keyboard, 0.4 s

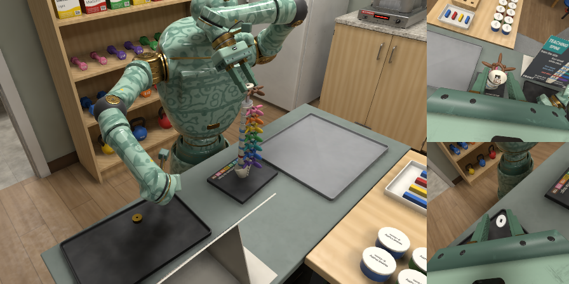R -164 669 720, -12 64 76, 99 0 16, 36. L 96 395 830, 49 73 -47, -69 0 -72, 38. Base. Camera 1503, -1 58 81, 100 1 0

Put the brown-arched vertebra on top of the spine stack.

L> f15 x10
